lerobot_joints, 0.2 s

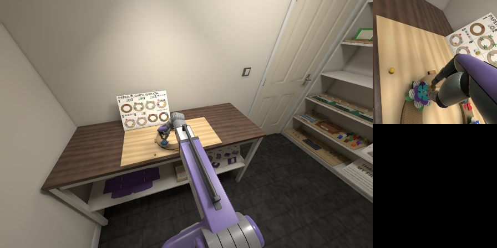R joints 4 97 69 26 -71 -47, 670 44 110, 0 0 -100, 77 64 0, 0, tips 15 40 122, 15 66 123, 6 35 83, -8 30 73, -18 32 65. Torso joints 593. Base. Camera 36 138 735, 72 -30 -62, -38 -92 0
{"j1.pos": 4.2, "j2.pos": 97.1, "j3.pos": 69.5, "j4.pos": 26.4, "j5.pos": -70.8, "j6.pos": -46.9, "grip.pos": 0, "thumb_x.pos": 15.4, "thumb_y.pos": 39.7, "thumb_z.pos": 122.3, "index_x.pos": 15.3, "index_y.pos": 65.6, "index_z.pos": 122.7, "middle_x.pos": 6.1, "middle_y.pos": 35.0, "middle_z.pos": 82.9, "ring_x.pos": -8.3, "ring_y.pos": 30.0, "ring_z.pos": 73.2, "little_x.pos": -17.6, "little_y.pos": 31.6, "little_z.pos": 65.5, "t1.pos": 593.4, "forward.pos": 0.0, "left.pos": 0.0, "turn_left.pos": 0.0}

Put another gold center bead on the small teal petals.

{"j1.pos": 4.3, "j2.pos": 97.2, "j3.pos": 70.3, "j4.pos": 26.2, "j5.pos": -71.0, "j6.pos": -47.0, "grip.pos": 0, "thumb_x.pos": 15.3, "thumb_y.pos": 42.7, "thumb_z.pos": 121.2, "index_x.pos": 15.4, "index_y.pos": 63.8, "index_z.pos": 122.5, "middle_x.pos": 6.2, "middle_y.pos": 34.3, "middle_z.pos": 82.2, "ring_x.pos": -8.4, "ring_y.pos": 29.9, "ring_z.pos": 72.3, "little_x.pos": -17.0, "little_y.pos": 31.8, "little_z.pos": 65.8, "t1.pos": 593.4, "forward.pos": -0.1, "left.pos": -0.2, "turn_left.pos": 0.0}
